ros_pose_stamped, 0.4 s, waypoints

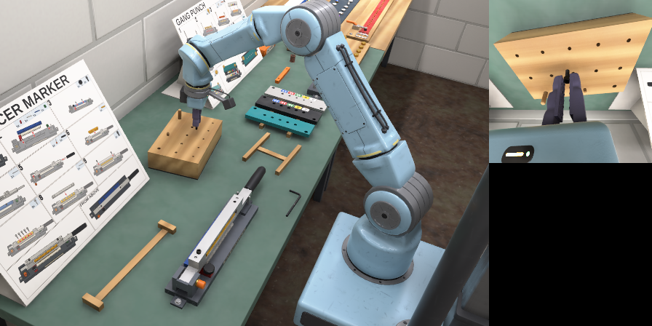R 615 -120 968, 1 0 -100, -25 97 0, 9. Base. Camera 85 862 1717, 28 -73 -62, -90 -42 9
pose: {position: {x: 0.6149, y: -0.1205, z: 0.9683}, orientation: {x: -0.128, y: 0.992, z: 0.001, w: 0.003}}
gripper: {position: 0.0086}
base: {forward: 0.0000, left: 0.0000, turn_left: 0.000}

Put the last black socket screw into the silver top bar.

pose: {position: {x: 0.5745, y: -0.0825, z: 0.9748}, orientation: {x: -0.478, y: 0.879, z: -0.001, w: 0.000}}
gripper: {position: 0.0000}
